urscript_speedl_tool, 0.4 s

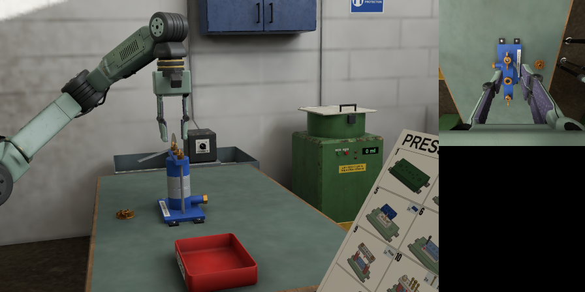R -114 157 1057, 0 100 1, -97 0 -24, 36. Base. Camera 370, -1 18 98, 100 3 0

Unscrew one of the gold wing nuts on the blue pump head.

speedl(in_tool([0.000, 0.000, 0.000, 0.00, 0.00, 0.00]), a=5)
rq_move(179)
set_base([0.007, -0.010, -0.002])
